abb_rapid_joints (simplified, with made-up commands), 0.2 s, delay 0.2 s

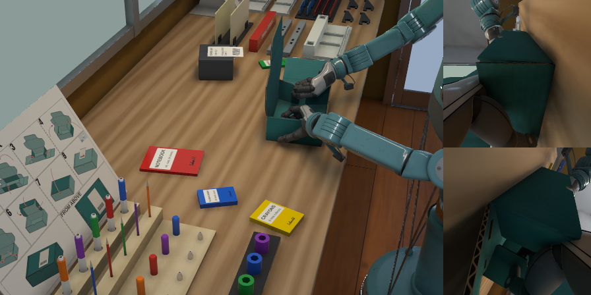R joints 27 37 -56 105 -16 -26 -19, 529 -111 44, 92 -13 -37, 14 99 -1, 0, tips 18 36 106, 19 51 108, 6 45 63. L joints 21 25 -30 93 75 -34 -98, 532 83 28, 73 -24 -64, 4 95 -30, 45, tips 15 -15 125, 21 -77 125, 4 -73 125. Torso joints 349. Base. Camera 471 1474 879, 14 -82 -55, -99 -17 1
T_ROB_R: MoveAbsJ [26.8,36.5,-55.7,105.4,-15.8,-26.3,-19.2], v10, fine, tool0;
T_ROB_R: g_MoveTo 0.0;
T_ROB_R: Set_thumb [17.9,36.3,106.2];
T_ROB_R: Set_index [19.2,50.7,107.9];
T_ROB_R: Set_middle [6.2,44.9,62.7];
T_ROB_L: MoveAbsJ [21.1,24.7,-30.3,92.7,74.9,-33.9,-97.7], v10, fine, tool0;
T_ROB_L: g_MoveTo 44.5;
T_ROB_L: Set_thumb [15.1,-15.4,124.7];
T_ROB_L: Set_index [20.8,-76.8,125.4];
T_ROB_L: Set_middle [4.1,-73.2,125.3];
Set_torso [349.2];
Set_base [0.0,0.0,0.0];

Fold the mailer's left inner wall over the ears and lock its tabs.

T_ROB_R: MoveAbsJ [22.4,33.8,-51.7,102.4,-23.6,-21.1,-18.1], v100, fine, tool0;
T_ROB_R: g_MoveTo 0.3;
T_ROB_R: Set_thumb [19.9,53.8,95.7];
T_ROB_R: Set_index [23.2,35.6,95.9];
T_ROB_R: Set_middle [6.2,45.0,62.7];
T_ROB_L: MoveAbsJ [22.8,25.0,-32.3,98.7,50.3,-41.4,-83.3], v150, fine, tool0;
T_ROB_L: g_MoveTo 9.5;
T_ROB_L: Set_thumb [17.3,-45.1,116.6];
T_ROB_L: Set_index [20.8,-57.9,121.1];
T_ROB_L: Set_middle [4.1,-63.3,122.1];
Set_torso [348.3];
